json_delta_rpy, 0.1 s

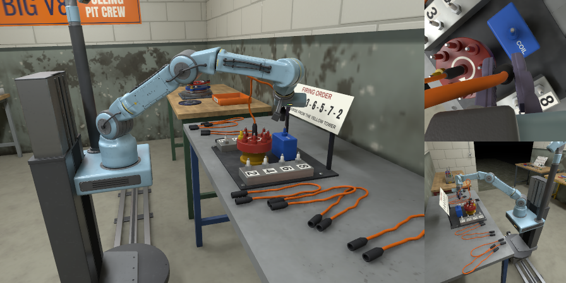R 665 -246 1052, 21 58 -79, 91 -40 -5, 17. Base. Camera 195 -1173 1297, 21 92 -33, 97 -23 -3

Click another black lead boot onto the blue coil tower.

{"arm": {"position": {"x": 6.4, "y": 5.8, "z": -6.2}, "rotation": {"roll": 0.4, "pitch": -1.1, "yaw": 2.8}, "grip": 0.00}}
